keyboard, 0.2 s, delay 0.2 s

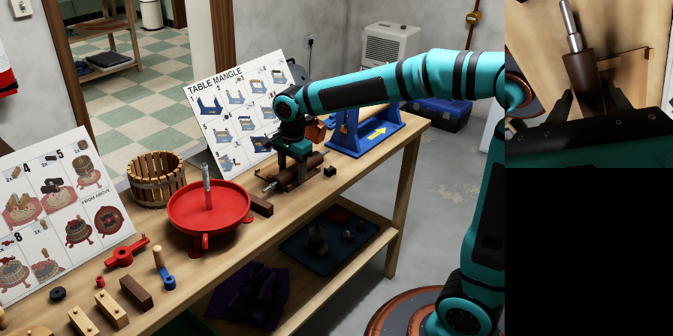R 84 735 1077, 0 100 0, -70 0 72, 62. Base. Camera 765, -2 55 84, 100 4 0

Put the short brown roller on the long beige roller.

> s1 x28
